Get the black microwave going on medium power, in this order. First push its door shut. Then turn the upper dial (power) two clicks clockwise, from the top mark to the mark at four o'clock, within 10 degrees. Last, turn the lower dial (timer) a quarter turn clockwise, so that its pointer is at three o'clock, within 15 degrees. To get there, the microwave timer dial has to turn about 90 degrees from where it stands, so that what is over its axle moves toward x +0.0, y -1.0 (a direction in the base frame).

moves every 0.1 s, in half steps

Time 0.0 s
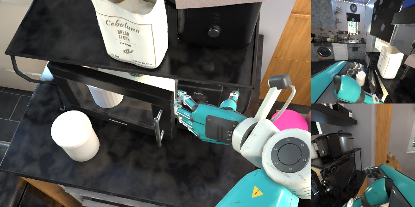C561 R605623307418554520519492598063t510492581i514569582m503570583r492570580l481569568e654650263 L513596307502555584600499499064t510508581i514431582m503430583r492430580l481431568e502604244

R501500496 L501500496t500499500i500501500m500501500r500501500l500501500
L500506498t500495501i500505501m500505500r500505500l500503502
L494516501500498498500t500493501i500506501r500505500
R500498498 L487536505499494494500t500494500i500506500m500505500r500505500
L481558508496490491500t500495500m500505500r500505500l500503501
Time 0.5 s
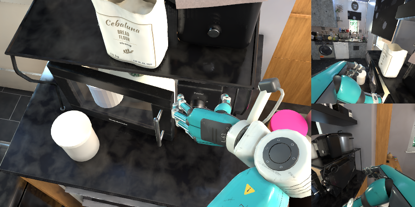C561 R606623307418554520519492598063t510492581i514569582m503570583r492570580l481569568e654650263 L511600308501555583600497501055t510501582i514437583m503435583r492435580l481434569e500606244

L476576513496488489500t500496500i500504500m500505500r500505500l500504502
L473586516495488487500t500495500i500505500m500505500r500505500l500502501
L471592516495488485500t500495500i500505500m500505500r500505500l500508502
L470592514495486485500t500495500i500504500m500505500r500505500l501504501
L472592514495486487500t500496500i500505500m500505500r500505500l500504501
